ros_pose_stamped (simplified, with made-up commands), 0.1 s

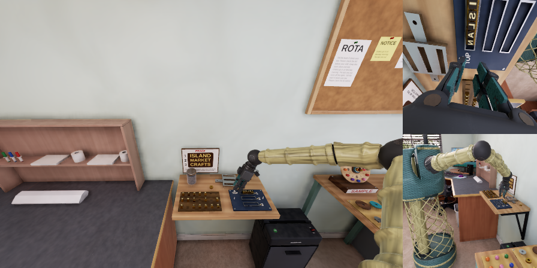R 692 -417 77, 8 32 -94, -89 45 8, 27. Base. Camera 139 -27 728, 88 -24 -41, -26 -96 0
pose: {position: {x: 0.6921, y: -0.4169, z: 0.0771}, orientation: {x: -0.513, y: 0.842, z: 0.117, w: 0.118}}
gripper: {position: 0.0268}
base: {forward: 0.0000, left: 0.0000, turn_left: 0.000}

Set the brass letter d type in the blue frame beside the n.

pose: {position: {x: 0.6982, y: -0.3817, z: 0.0791}, orientation: {x: -0.379, y: 0.917, z: 0.101, w: 0.074}}
